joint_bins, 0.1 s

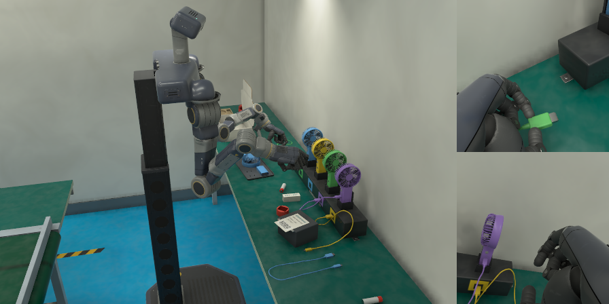R joints 71 2 -23 134 38 -84 -8, 398 -339 306, 44 16 -88, 86 -34 37, 16, tips 18 25 106, 17 68 107, 7 43 74, -10 40 66, -22 39 60. L joints 19 27 22 65 32 -79 -42, 529 320 73, -5 -40 -91, -99 13 0, 4, tips 18 -33 106, 18 -60 108, 6 -44 64, -10 -41 57, -21 -41 52. Torso joints 692. Base. Camera -93 -1681 1051, 16 89 -43, 98 -19 -4

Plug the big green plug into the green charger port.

128 128 128 128 128 128 128 42 128 128 128 128 128 128 128 128 128 128 128 128 128 128 128 128 128 128 129 128 128 128 0 128 128 128 128 128 128 128 128 128 128 128 128 128 127 127 128 128 128 128
